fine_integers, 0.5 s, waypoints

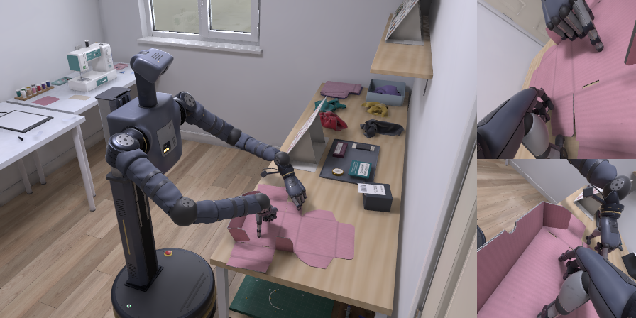R 524 13 12, 0 1 -100, -7 100 1, 73, tips 15 -14 122, 15 104 124, 6 44 74, -10 40 66, -21 39 60. L 624 198 5, 28 7 -96, -53 84 -10, 32, tips 13 -13 108, 16 -77 107, 6 -44 75, -10 -40 66, -21 -39 60. Base. Camera 905 -1248 1085, -31 81 -50, 93 36 -1
52395,1261,1244,-1050,31350,195,7289,1529,-1389,12240,1513,10409,12390,584,4392,7446,-992,4005,6627,-2089,3895,5967,62408,19790,519,-8049,27282,-205,3201,1337,-1333,10838,1606,-7680,10739,608,-4389,7466,-962,-4014,6597,-2077,-3920,5961,0,0,0

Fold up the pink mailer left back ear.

52325,950,-369,-1125,31437,88,5739,1335,481,12645,1554,9116,12687,582,4303,7408,-1003,4018,6660,-2141,3897,5961,62913,16939,5066,-8082,27302,-327,2482,1901,-2003,10455,1639,-7709,10736,609,-4390,7476,-972,-4022,6520,-2116,-3914,5892,3,0,-4
